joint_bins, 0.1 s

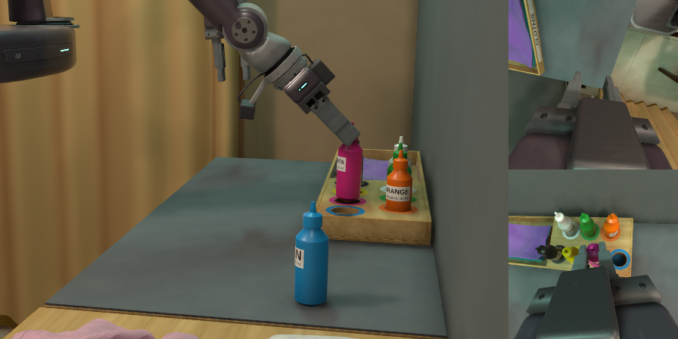R joints -14 34 66 34 9 1 -8, 657 -36 146, 68 18 -71, 24 -97 -1, 21. L joints 18 18 25 108 4 25 -111, 410 296 200, 8 0 -100, -100 -1 -8, 40. Torso joints 817. Base. Camera 724 -1203 337, -17 96 -21, 98 18 1

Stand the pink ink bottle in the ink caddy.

128 129 128 128 128 127 128 42 128 128 128 128 128 128 128 110 128 128 128 128
